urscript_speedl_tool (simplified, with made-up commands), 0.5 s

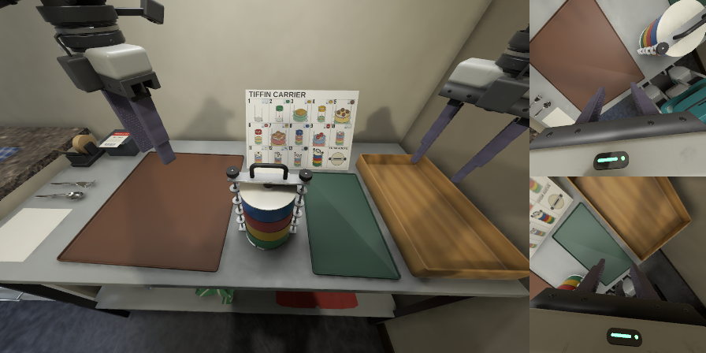R 339 228 260, 0 100 0, 60 0 -80, 60. L -211 206 277, 0 100 0, 85 0 -53, 60. Base. Head 0 45. Camera 502, 0 71 71, 100 0 0

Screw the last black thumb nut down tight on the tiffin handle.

halt
